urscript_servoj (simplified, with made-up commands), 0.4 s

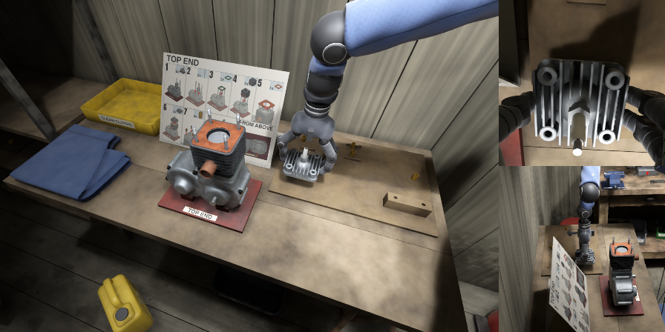R joints 119 20 -124 116 -57 15 -81, 666 -37 73, 0 0 -100, -13 -99 0, 95, tips 0 -62 177, 15 56 178, -15 56 178. Torso joints 610. Base. Camera 135 13 605, 66 15 -74, 21 -98 0
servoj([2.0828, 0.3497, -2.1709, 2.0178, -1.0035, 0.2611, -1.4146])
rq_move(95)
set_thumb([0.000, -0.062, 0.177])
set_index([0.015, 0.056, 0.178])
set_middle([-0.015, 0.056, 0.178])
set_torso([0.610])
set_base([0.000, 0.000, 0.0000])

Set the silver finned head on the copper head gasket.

servoj([2.1342, 0.3415, -2.1335, 2.0356, -1.0233, 0.3163, -1.3809])
rq_move(120)
set_thumb([0.000, -0.027, 0.173])
set_index([0.015, 0.028, 0.175])
set_middle([-0.015, 0.027, 0.175])
set_torso([0.613])
set_base([0.000, 0.000, 0.0001])
